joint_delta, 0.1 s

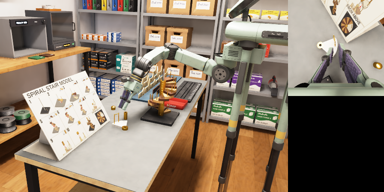R joints 5 104 -92 102 -93 59 33, 619 480 97, 19 46 -87, 93 -37 0, 16. Torso joints 608. Base. Camera -67 1512 604, 45 -83 -34, -87 -49 4

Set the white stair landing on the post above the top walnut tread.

R481485481483481489504500 B500500500
